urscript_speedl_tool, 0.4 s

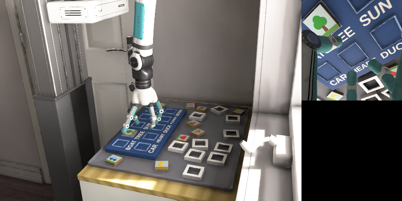R -50 535 1097, 0 100 0, 92 0 -40, 57, tips 0 -37 147, 110 -36 131, 22 29 146, -21 29 147, -112 -37 130. Camera 612, -2 37 93, 100 6 0

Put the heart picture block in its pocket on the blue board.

speedl(in_tool([0.060, 0.252, 0.021, 0.02, 0.00, 0.10]), a=5)
rq_move(163)
set_thumb([0.000, 0.000, 0.000])
set_index([0.005, 0.000, -0.005])
set_middle([0.000, 0.000, 0.000])
set_ring([0.000, 0.000, 0.000])
set_little([0.000, 0.000, 0.000])
